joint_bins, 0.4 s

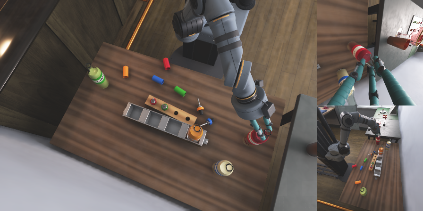R joints 10 -52 19 98 23 39 -33, 538 376 198, 20 59 -78, -69 66 31, 32. Torso joints 623. Camera 784 140 984, -25 -19 -95, -38 92 -8

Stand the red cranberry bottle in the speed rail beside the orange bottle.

143 127 90 153 111 140 141 0 128
